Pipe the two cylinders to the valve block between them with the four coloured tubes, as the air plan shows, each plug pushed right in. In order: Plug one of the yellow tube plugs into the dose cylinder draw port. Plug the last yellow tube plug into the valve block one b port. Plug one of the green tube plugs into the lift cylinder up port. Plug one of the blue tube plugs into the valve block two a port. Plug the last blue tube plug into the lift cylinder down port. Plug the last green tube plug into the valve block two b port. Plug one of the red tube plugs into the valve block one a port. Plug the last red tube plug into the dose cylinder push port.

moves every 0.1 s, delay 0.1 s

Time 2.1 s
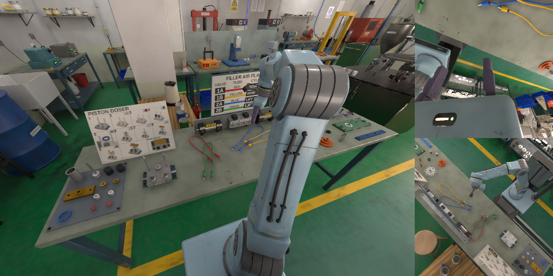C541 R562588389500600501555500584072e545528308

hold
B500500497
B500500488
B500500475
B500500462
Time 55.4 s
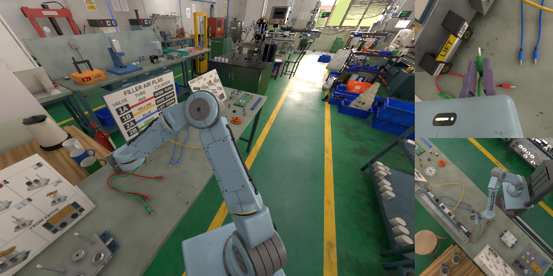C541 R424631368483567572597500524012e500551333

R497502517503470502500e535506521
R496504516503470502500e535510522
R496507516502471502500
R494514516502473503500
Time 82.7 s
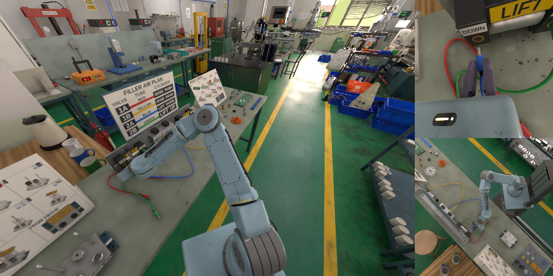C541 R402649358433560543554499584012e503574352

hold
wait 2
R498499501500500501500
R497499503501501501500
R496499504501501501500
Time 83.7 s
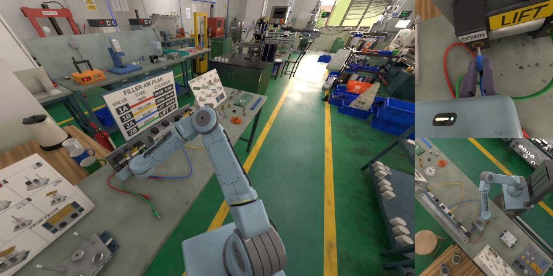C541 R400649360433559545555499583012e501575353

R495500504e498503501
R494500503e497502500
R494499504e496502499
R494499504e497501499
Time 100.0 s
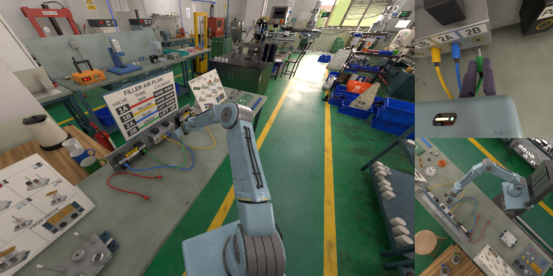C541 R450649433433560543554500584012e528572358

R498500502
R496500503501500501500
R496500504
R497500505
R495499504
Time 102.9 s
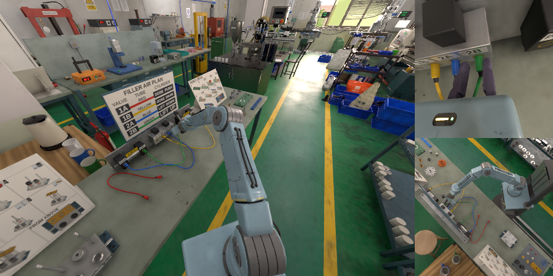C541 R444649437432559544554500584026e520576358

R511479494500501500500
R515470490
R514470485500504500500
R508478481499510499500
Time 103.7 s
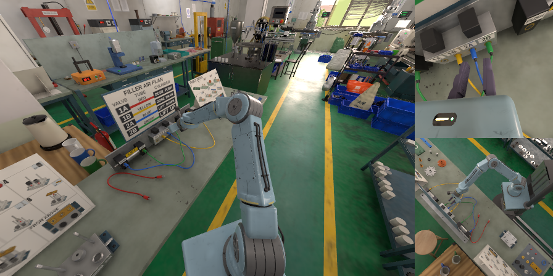C541 R450634425444561556571500571026e532561350

R495501472499521498500
R495502469498525498500
R494502465497528499500
R494502463497529499500
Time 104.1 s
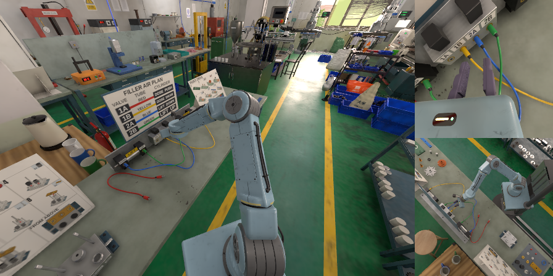C541 R448635412467564569590500543026e529558348

R494502462497530499500
R493502463497530499500e459496484
R494502463497530499500e461500486
R494502463496530500500e461502486
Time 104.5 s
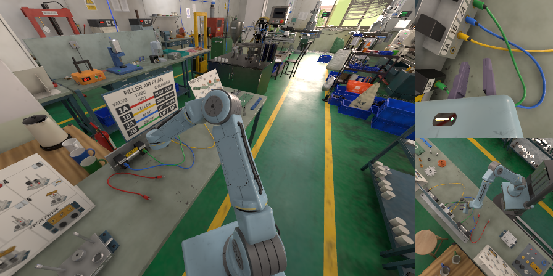C541 R445635396500567574600501500026e512553340

R492501462497530500500e463504487
R492502462497530500500
R492503462497530501500
R492502462497530502500
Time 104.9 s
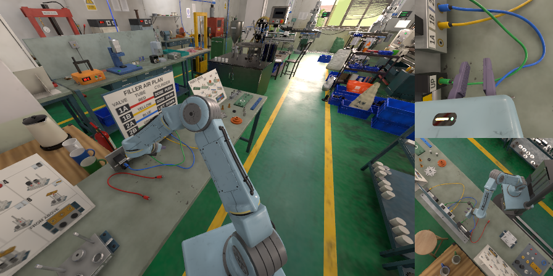C541 R442636379530571564590500457026e497555335

R491502462497530502500
R491503462497530502500
R491502462497529502500e479513495
R491502463498529503500
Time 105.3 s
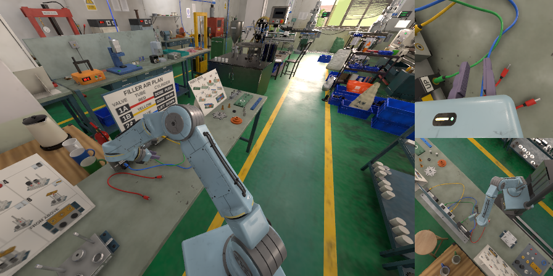C541 R439637362552574542562501422026e485559330

R491505465498528503500
R491508467498526503500
R494515475499520502500
R496522485499512501500
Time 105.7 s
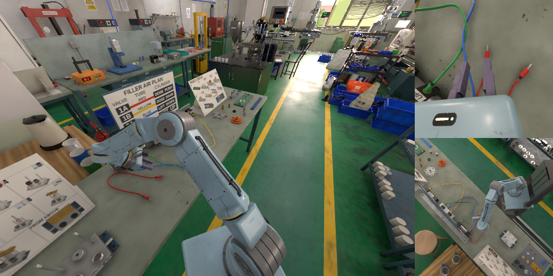C541 R435639347561577517527501404026e478564329

R498524494499506500500
R499520498e497514509
R500513500
R500507501
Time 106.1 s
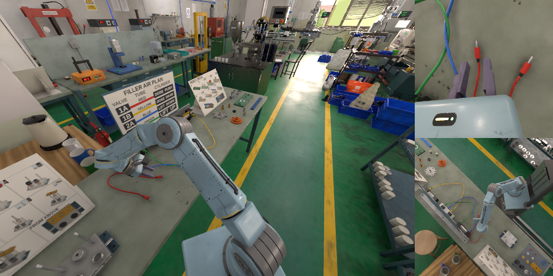C541 R434649344562577512519500402026e475570332

R500503500
hold
hold
hold
R505505504500504501500
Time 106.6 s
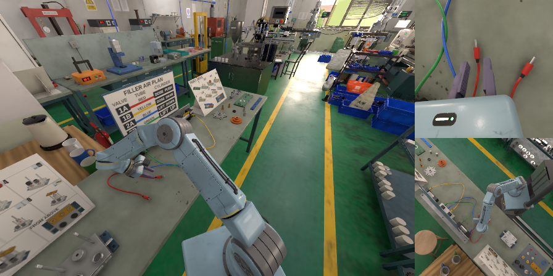C541 R434650344562577512519500402026e475571333

R510511507500508501500
R511517508500508500500
R509519506500507500500
R506517504500504500500
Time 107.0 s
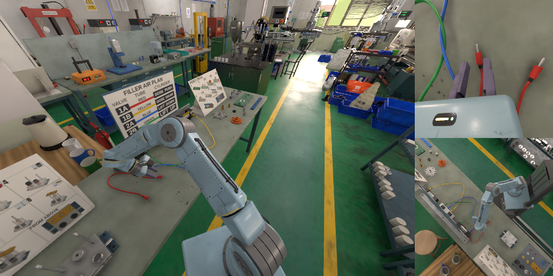C541 R437654346562578506510500401026e477574336

R504514503
R501510501
R501506501
hold
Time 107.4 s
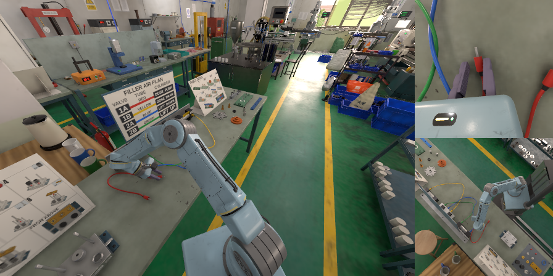C541 R439660348563578504507500400026e477577339

R500501500
R500501500500500500474
hold
hold
hold
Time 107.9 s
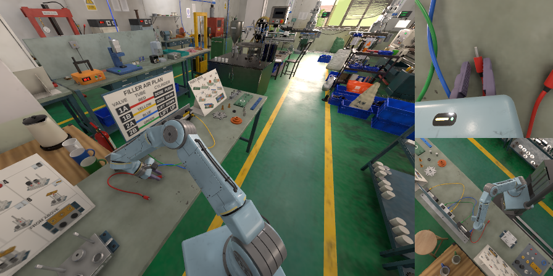C541 R439661348563578504507500400020e477578339

hold
hold
hold
hold
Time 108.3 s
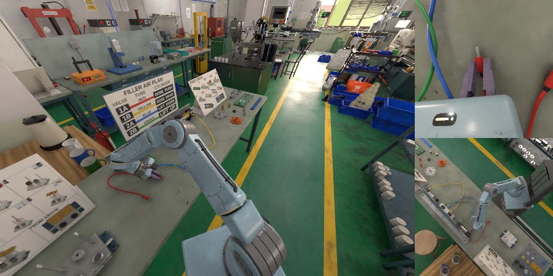C541 R439661348563578504507500400012e477578339

R500493500
R500483500e505491498
R500469500
R499458503500498500500
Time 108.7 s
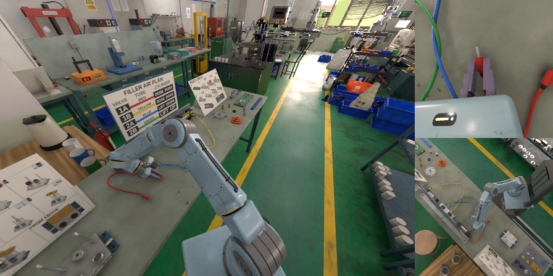C541 R440657348563578504507500400012e478576339

R498454507500492500500
R496455513500486499500
R493460520500480499500e504479484
R491468524500474500500e505484489
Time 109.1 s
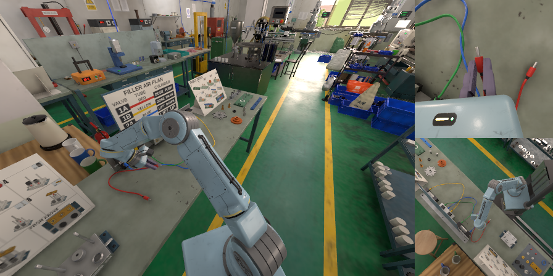C541 R438638351562578511518500402012e480564332

R492481527501471500500e506488494
R492492528501471500500
R492499528500471500500
R492502527500470500500
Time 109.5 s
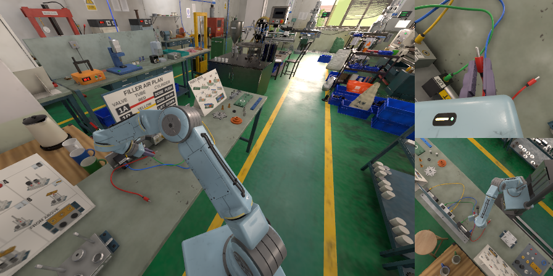C541 R435629363552578535556500417012e483559329

R493502525501471500500
R494502525500470500500e521496511
R496502524500470501500e525496514
R498503524500471501500e527495514
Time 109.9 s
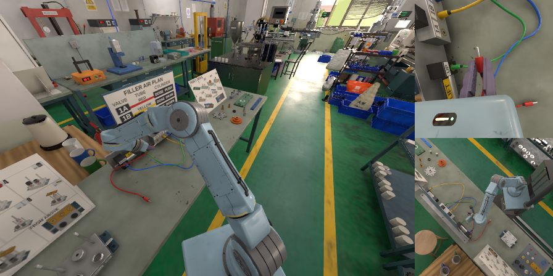C541 R432629374533577554586499449012e489557332

R498503522500471501500e528496513
R499503522500470500500e530497514
R501502520500471500500e532498514
R502502519499471501500
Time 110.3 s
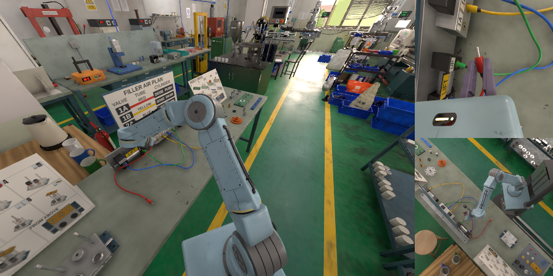C541 R431630384506577563600499491012e501555337

R503503519499470501500
R504503518499471500500
R505503516500471500500e536509518
R506503516500471501500
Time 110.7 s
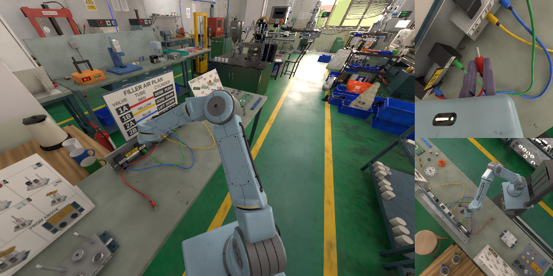C541 R432631393479578559594499535012e515555343

R506504516499472501500
R504508515499474500500
R502514514500477501500
R500521513500480501500e518534523
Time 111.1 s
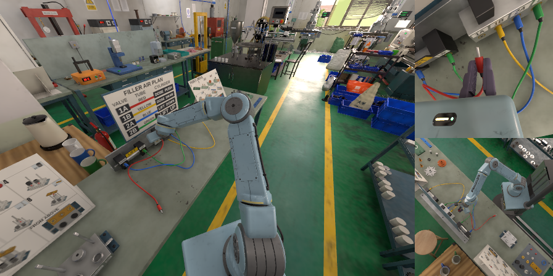C541 R434633400456578545571499570012e528562351

R497527512500487500500e508535521
R495531509500493500500e498529516
R494525504e494518509
R496518503500499500500e494511505
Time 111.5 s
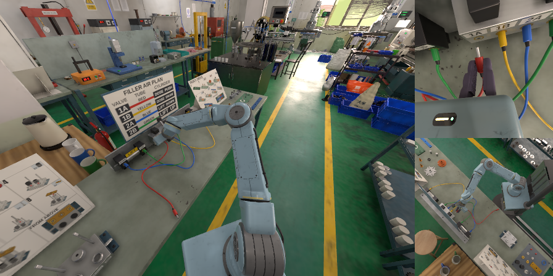C541 R433644404447578535555500583012e532576360

R498509502
R499504500
hold
hold
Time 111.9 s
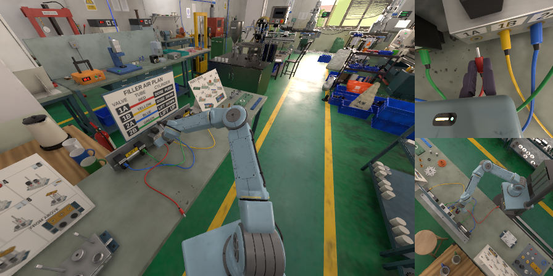C541 R432649405447578534554500584012e531579361

R500500500
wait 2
R498500501
R497500503
R496500504500500501500
R496500504
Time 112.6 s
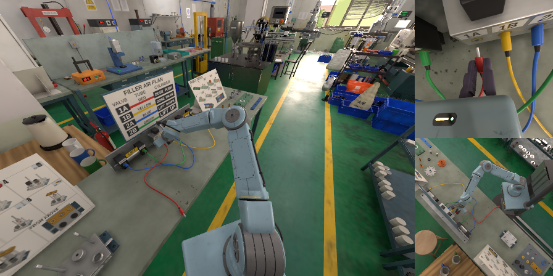C541 R431649406447578534554500584012e530579361

R495500504
R495500503
R496500503
R495500503
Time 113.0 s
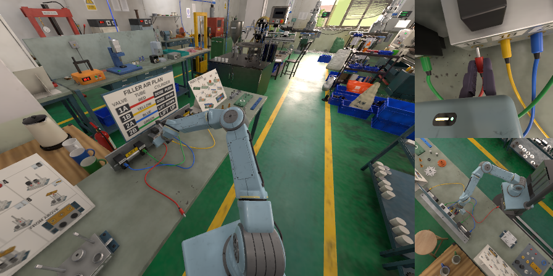C541 R429649407447577534554500584012e528581362

R494500504501500500500
R492500506
R490500507
R499501501500500500500
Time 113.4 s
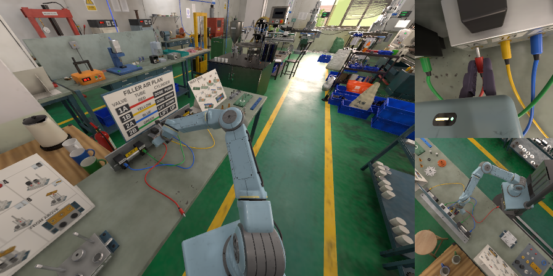C541 R429649408447578534554500584012e527581362

R499501501501500501500
hold
hold
hold
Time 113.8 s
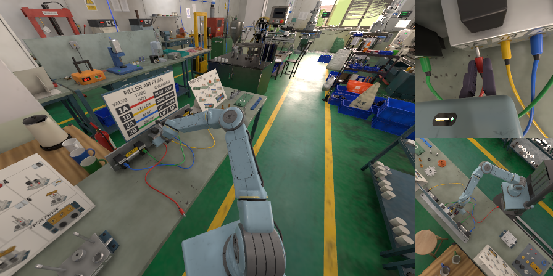C541 R429649408447578534554500584012e527581362

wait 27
R500500500499501499500
R502500498498501496500
R502500498497500495500
R499500500
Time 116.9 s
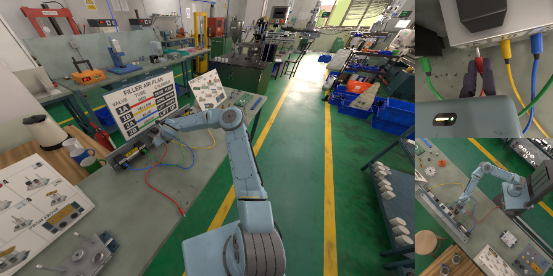C541 R430649407449579533555500584012e527580362

R496500503
R495500503
R494499504
R492499505
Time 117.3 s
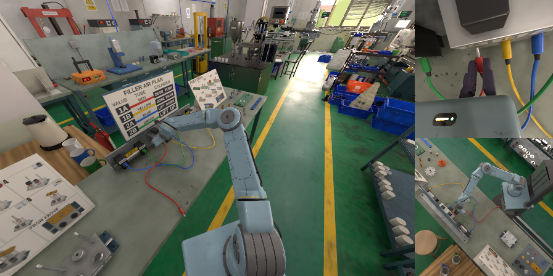C541 R429649408452582531554500584012e525581362

R490499507
R488499508
R499501501500500500500
R499501501501500501500
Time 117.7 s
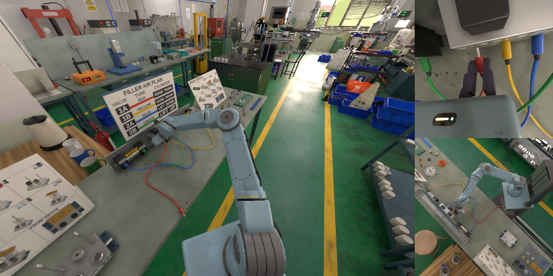C541 R429649408453583530554500584012e524582363

hold
R498500501501500501500
hold
hold
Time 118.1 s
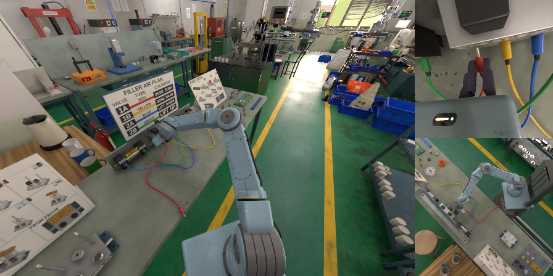C541 R429650408452582531554500584012e525581362

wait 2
R499499500
R500500499
R503500498499501499500
R502500499
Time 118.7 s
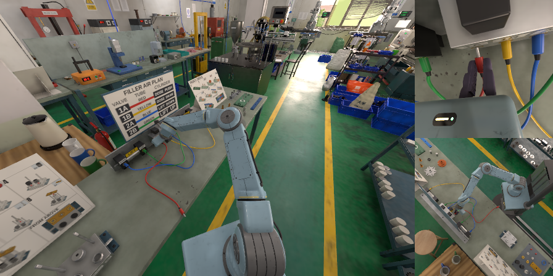C541 R429650407452582531554500584012e525581362

R499500501
R496500503
R495500503
R494499503
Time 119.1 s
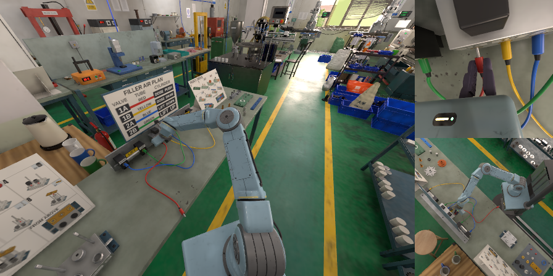C541 R429650408453583530555500584012e525581362

R493499505
R494498504
R494499504
R493499505
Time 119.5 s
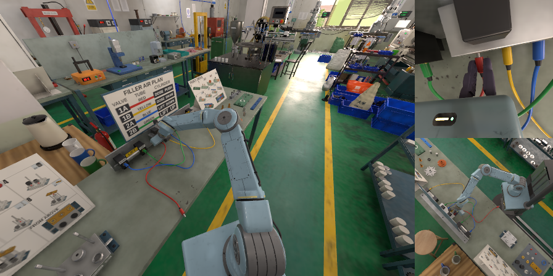C541 R427650409454583530554500584012e522582362

R491499506
R490499507
R490499507502500502500
hold
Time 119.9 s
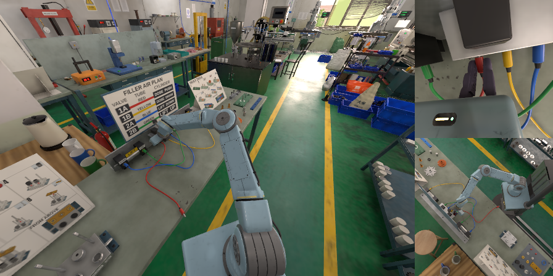C541 R426650409454584529554500584012e521583362

hold
R498499502
R501499499
R502499499
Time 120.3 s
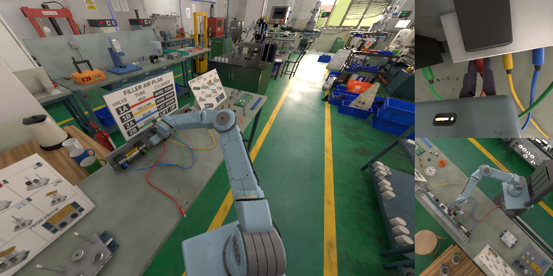C541 R426650409454583530554500584012e521583362

hold
hold
R500500500500500500500
hold
hold
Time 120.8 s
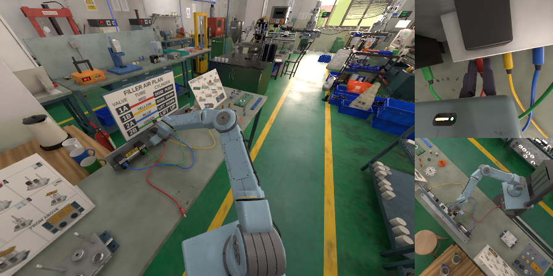C541 R426650409453583531554500584012e521583362

hold
R501500500500500500514
hold
hold
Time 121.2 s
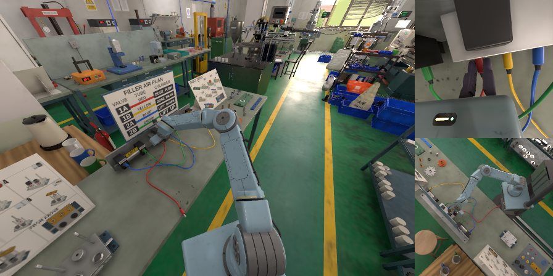C541 R426650409454583530554500584014e521583362

hold
R501497499
R506490497
R512481495
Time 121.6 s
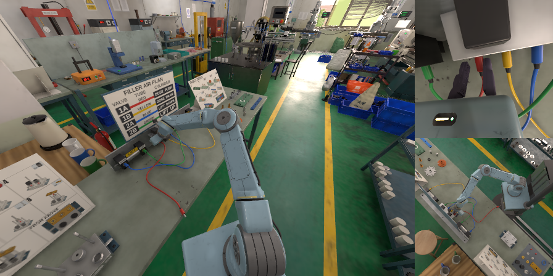C541 R427649409453583530554500584026e522582362

R516472491500501500500
R517469487500504500500
R515474482500509500500
R513484480499514500500e504469481
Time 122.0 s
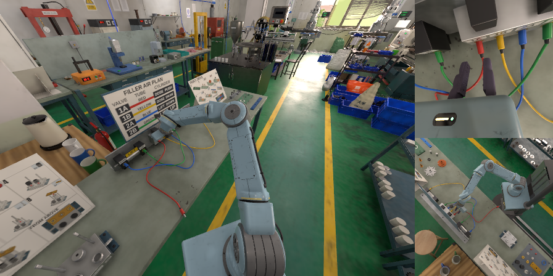C541 R434637405455583533558500581026e528572358

R510494480499517500500e496473481
R509500480499520499500e489474480
R508501478499522499500
R509502477499524500500
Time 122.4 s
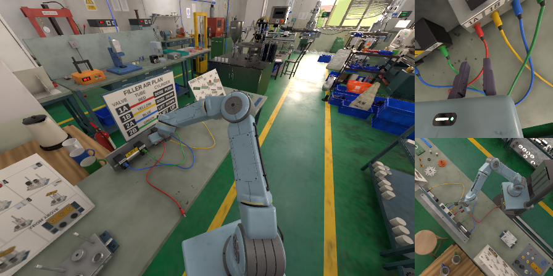C541 R438634396465583543578500563026e527559349

R511502475498527500500
R511502473498528500500
R511501472499529500500e481487482
R510501473500529500500e481491485
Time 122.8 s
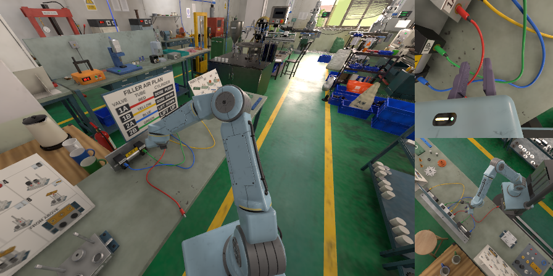C541 R443635384485584552596501526026e519550339

R510502473500529500500e480493486
R510502472500529500500
R510501472500529500500
R510502472500529499500
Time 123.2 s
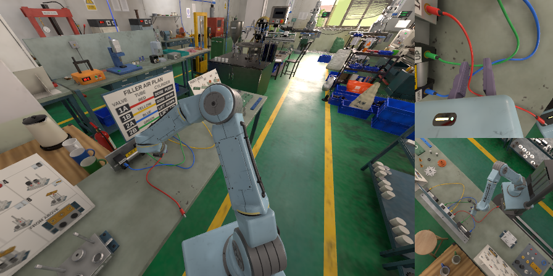C541 R447635372508584554598502483026e511546333

R510502472500529499500
R509501472501529499500
R509501471501529499500e485503496
R509502471501529499500
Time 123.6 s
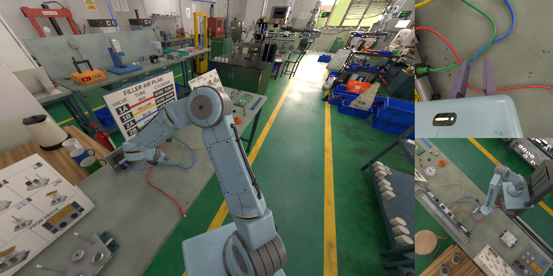C541 R451636360531583546582502443026e503546328

R509502472501529498500
R508502472501529497500
R508502472501530497500
R509502472501529497500
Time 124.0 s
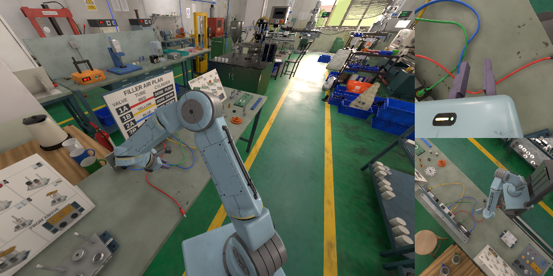C541 R455637347550581530550502413026e497547326

R509501472500528496500e493507504
R508501473500528495500e495508506
R508502474499529495500e497508506
R507502473499529495500e499507507
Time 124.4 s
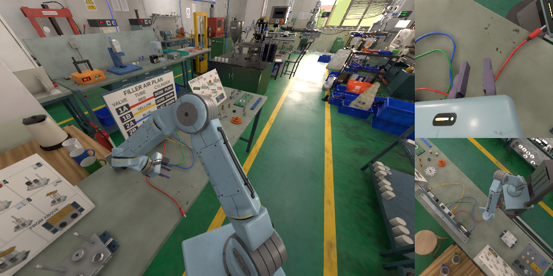C541 R459637335564577506508502400026e494550327

R508501473498529495500
R508501473497528495500
R508502473497528495500
R507502473497529495500
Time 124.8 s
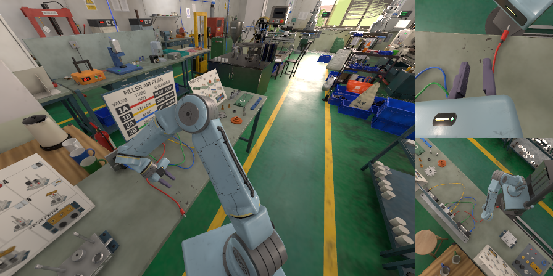C541 R463637323566571477466501406026e495551330

R507502474496529495500
R507503475495528495500
R506507478495525497500e514503511
R505513483496521498500
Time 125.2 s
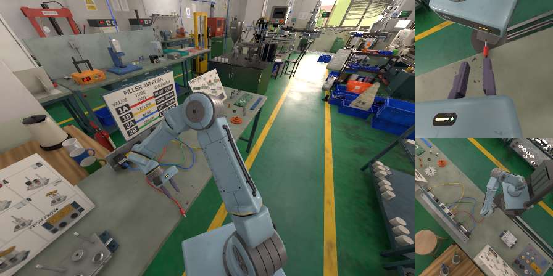C541 R466638312555564447431501428026e499552333

R503520489496514499500
R501523494498507500500
R500521498499503500500
R500514499
